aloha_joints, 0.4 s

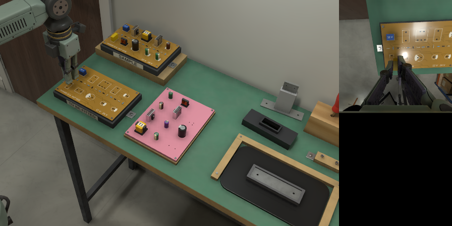R joints -85 108 87 87 71 94 -13, 653 346 942, 0 -1 -100, 17 -98 0, 10. Torso joints 619. Camera 250 -435 1728, 49 45 -75, 71 -71 4
[-1.475, 1.893, 1.520, 1.517, 1.246, 1.639, -0.235, 0.08, 0.619]

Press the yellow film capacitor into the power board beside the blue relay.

[-1.484, 1.870, 1.547, 1.518, 1.269, 1.611, -0.260, 0.00, 0.619]
